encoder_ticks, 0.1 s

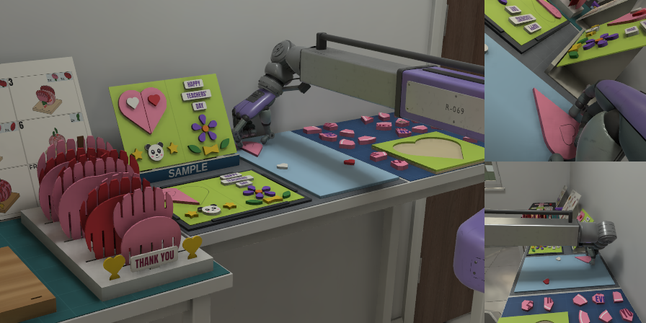R joints 20 88 314 37 -90 -94, 814 -163 6, 0 0 -100, 30 96 0, 31, tips 15 13 109, 15 82 109, 6 36 87, -8 31 78, -19 32 70. Torso joints 546. Base. Camera -303 1308 601, 58 -75 -33, -78 -62 2
2277,3048,314,2468,1023,983,31,15,13,109,15,82,109,6,36,87,-8,31,78,-19,32,70,546,0,0,2048

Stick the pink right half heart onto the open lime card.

2277,3043,314,2468,1027,980,31,15,13,109,15,82,109,6,37,86,-8,31,77,-18,33,71,546,0,0,2048
